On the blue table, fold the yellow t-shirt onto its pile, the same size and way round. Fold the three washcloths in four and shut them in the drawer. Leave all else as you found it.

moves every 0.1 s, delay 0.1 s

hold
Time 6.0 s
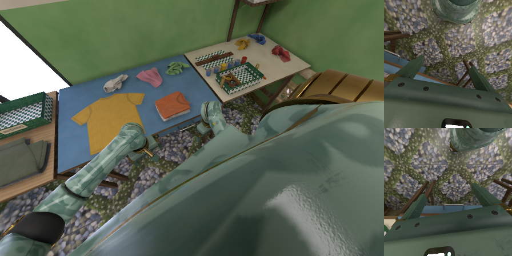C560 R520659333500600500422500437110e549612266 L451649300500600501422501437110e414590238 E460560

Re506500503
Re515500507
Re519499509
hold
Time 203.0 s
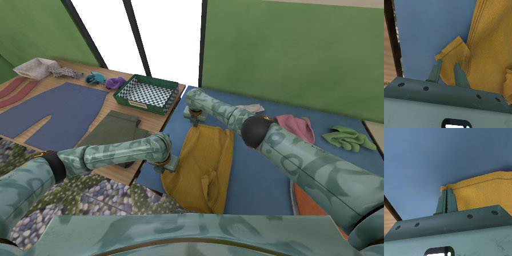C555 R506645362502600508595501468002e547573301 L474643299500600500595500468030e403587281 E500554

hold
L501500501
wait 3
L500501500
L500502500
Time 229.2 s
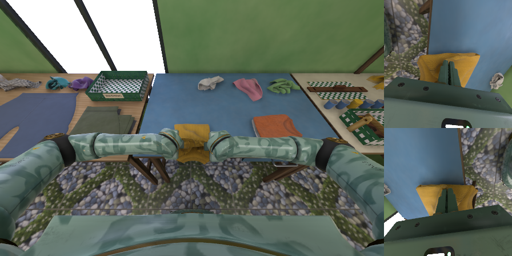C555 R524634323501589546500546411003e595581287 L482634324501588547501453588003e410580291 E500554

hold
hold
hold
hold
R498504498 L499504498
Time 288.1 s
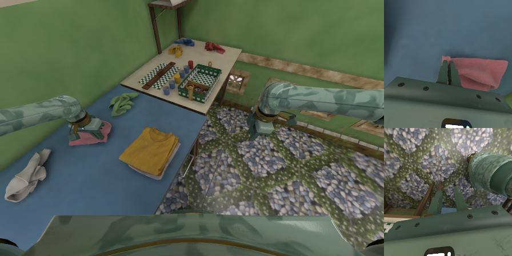C555 R564616327500600500487500401028e619542285 L389634334499600500400499507004e373549272 E500554

L505480467497504500500
L504484465497505500500
L502489462497505500500
L501492461497505500500
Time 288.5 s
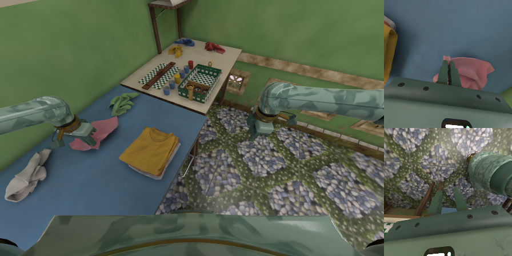C555 R564617327500600500487500401028e619542285 L391626320498600497401499513004e367544261 E500554

L499496460498506500500
L498499461500506500500
L497500461501506499500
L496500461501506499500
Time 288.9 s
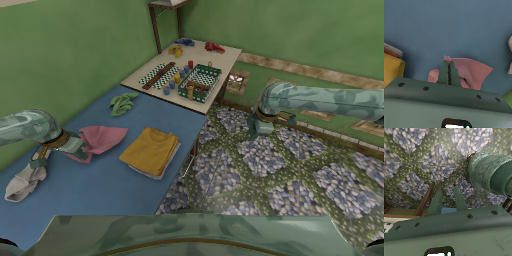C555 R564617327500600500487500401028e619542285 L390624303498600497402498521004e363541247 E500554

L495501461501506499500
L495501462501506498500
L494501462501506498500e502492462
L493501462501506499500e504492460
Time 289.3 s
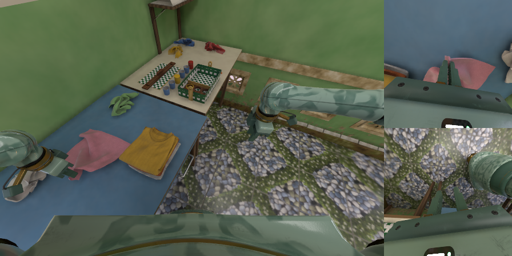C555 R564617327500600500487500401028e619542285 L387625284500600499405500531004e362536226 E500554

L493502463501505500500e506491463
L492502462500505500500e508489464
L492502462499506500500e510490465
L491502463499506500500e511488466
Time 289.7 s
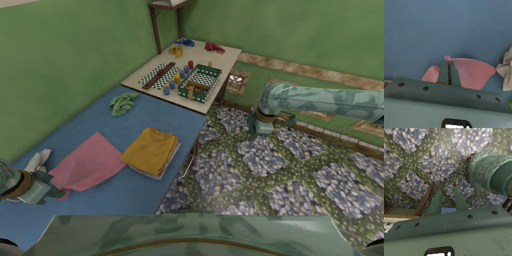C555 R564617327500600500487500401028e619542285 L384626270500600500407500538004e364533214 E500554

L491503462500505500500e514490467
L491503462500505499500
L490504463500505500500
L490505463500504500500e517490473
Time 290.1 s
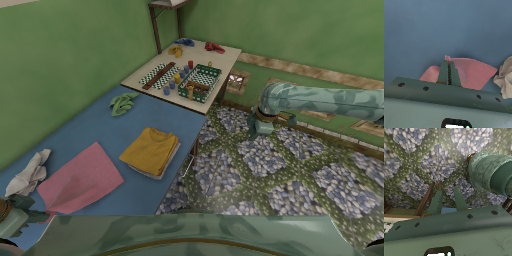C555 R564617327500600500487500401028e619542285 L380627254500600500411500545004e370528199 E500554

L490505463499504500500e517491474
L489505463499505500500
L488505464500505500500e513484487
L489505466500504500500e508480496
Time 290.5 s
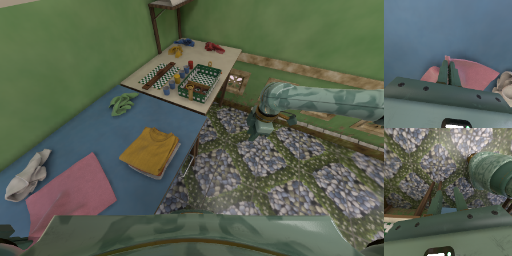C555 R564617327500600500487500401028e619542285 L375630237500600499414500551004e377523188 E500554

L491504474500503500500e503483502
L494502483500502500500e501489503
L497501492e500495502
Le500499500
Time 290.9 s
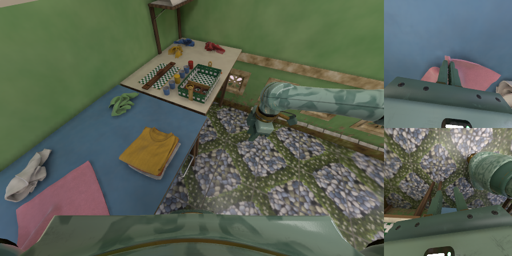C555 R564616327500600500487500401028e619542285 L372631228500600500416500554004e380516188 E500554

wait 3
L500500500500501500500
L501500497
L503501491500499500500e501495500
L504502484500498500500e502492500
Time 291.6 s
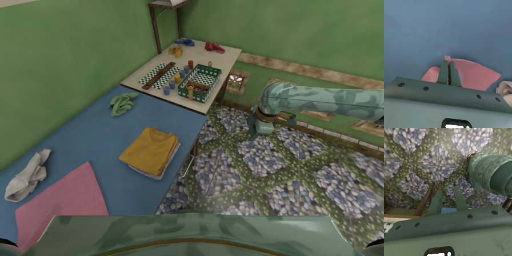C555 R564616327500600500487500401028e619542285 L372631227500600499416500554004e380516187 E500554

L505503478500498500500e503491500
L506504474500497500500e504491500
L507504473500497500500e504491500
L507503473500497500500e503492500
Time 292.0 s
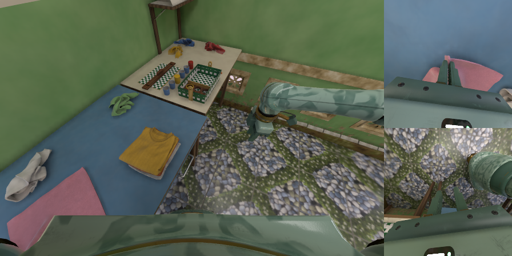C555 R564617327500600500487500401028e619542285 L374633218500600500414500550004e381513187 E500554

L507503473500497500500e503494499
L506503477499497500500e502496499
L504502485e501498500
L502501491500499500500e500499501
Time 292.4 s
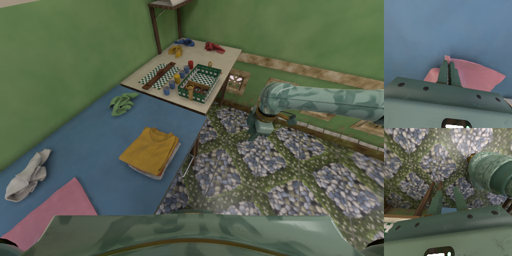C555 R564617327500600500487500401028e619542285 L376635207500600500411500546004e383510187 E500554

Le499499501
hold
hold
hold
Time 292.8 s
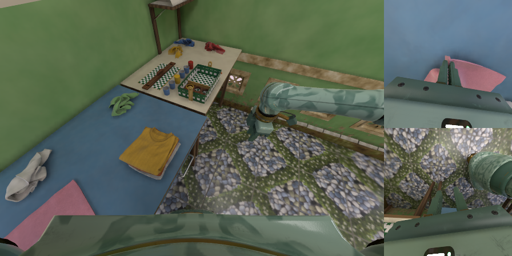C555 R564617327500600500487500401028e619542285 L377635205500600500411500546004e382510187 E500554

hold
hold
L500500501
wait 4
L500499501
L500499502 B499500501
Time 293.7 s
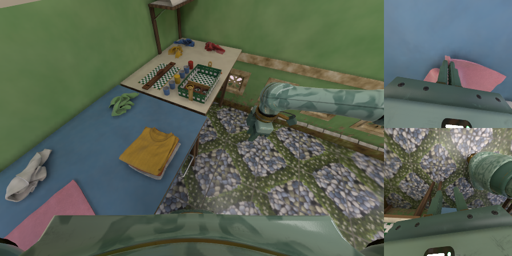C555 R564617327500600500487500401028e619542285 L377635205500600500411500546004e382510187 E500554

L501500503 B499501503
L501500504 B499501504
L500500505500501500500 B498501504
L501500506 B498501505
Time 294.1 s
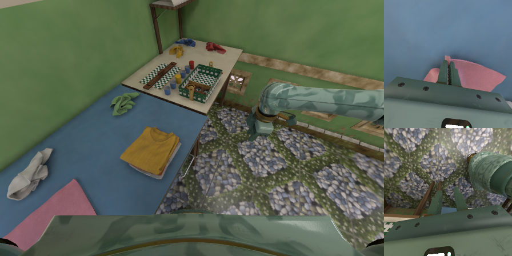C555 R564617327500600500487500401028e619542285 L377635207500600500411500546004e382511187 E500554

L501500507500501500500 B498501506
L501500509500501500500 B497502507
L501500510500502500500 B497502507
L501500510 B497502508
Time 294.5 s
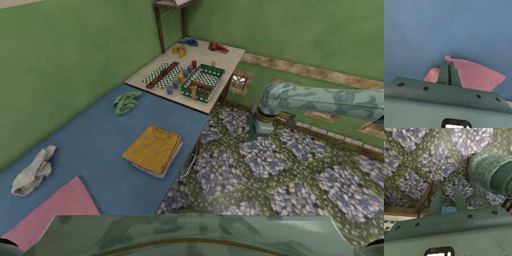C555 R564617327500600500487500401028e619542285 L378635210500600499412500548004e381512187 E500554

L502500511500501500500 B496502509
L503500512500502500500 B496502510
L503500513500502500500 B496502511
L502500514500502500500 B496503511
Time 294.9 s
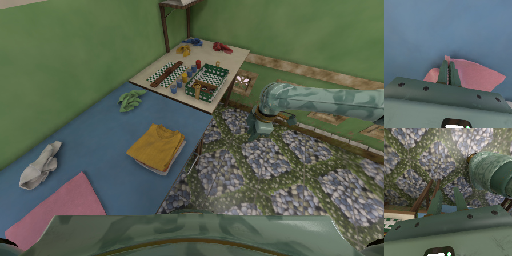C555 R564617327500600500487500401028e619542285 L378635215500600499413500550004e380513189 E500554

L502500515500503500500e496505503 B495503512
L503500516500503499500e496506503 B495503513
L504499516501502500500e496505504 B494503513
L504499518500503500500e494506506 B494503514
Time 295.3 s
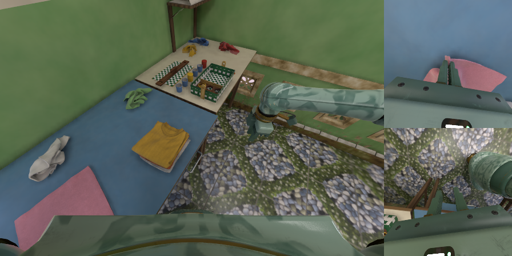C555 R564617327500600500487500401028e619542285 L380635222500600499415501553004e378515190 E500554

L504500518500503500500e493507508 B494503515
L504500519500503500500e492507509 B494504516
L505500520500503500500e492508509 B494504516
L505500521500503500500 B493504517
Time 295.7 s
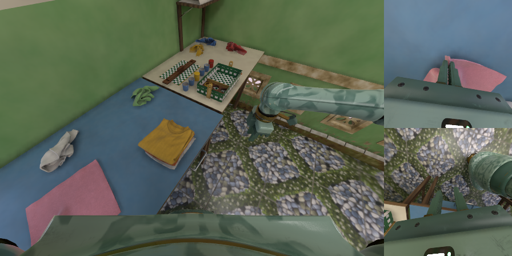C555 R564617327500600500487500401028e619542285 L381635229500600499418500557004e375518193 E500554

L507500521500504500500 B492504518
L507500522501504500500 B493504518
L507500522500503500500 B493504518
L507500523500504500500e491510515 B492504519
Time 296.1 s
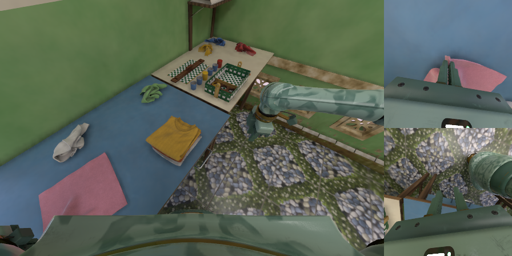C555 R564617327500600500487500401028e619542285 L384635239500600500421500561004e371521199 E500554

L508500523500504500500e492513514 B492505520
L509500524500504500500 B492505521
L509500525500504499500 B491505521
L510499525500504500500 B491505521
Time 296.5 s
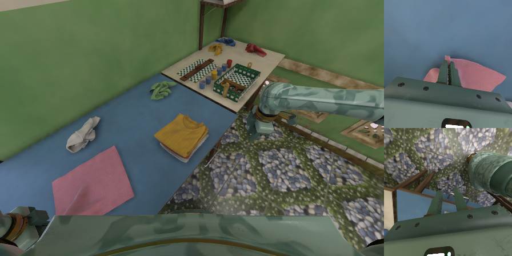C555 R564617327500600500487500401028e619542285 L388635249499600499425500566004e367526206 E500554

L511500524500504500500 B491505521
L511500525501505500500 B491505522
L511500526501505500500 B491505523
L512500526500504500500 B491505523
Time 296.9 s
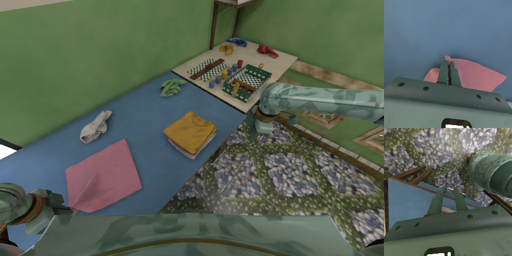C555 R564617327500600500487500401028e619542285 L392635260500600500430500571004e364531216 E500554

L513500526500504500500 B491505523
L514499526500505500500 B490505523
L515500526500505500500 B490505524
L515500526500505500500 B490506524
